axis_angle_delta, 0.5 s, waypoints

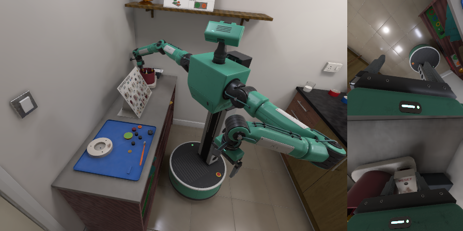R 154 -952 100, -19 11 -98, -52 -85 0, 55. L 390 447 314, 0 0 -100, 0 -100 0, 110. Base. Camera 815 672 900, -44 -64 -63, -85 52 7

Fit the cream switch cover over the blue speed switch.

right position: 0.0 0.1 -0.3; rotation: -0.26 0.96 0.10 0.1; gripper: 4.5
left position: 0.0 0.0 0.0; rotation: -0.92 0.40 -0.03 0.1
base: 0.0 0.0 0.0
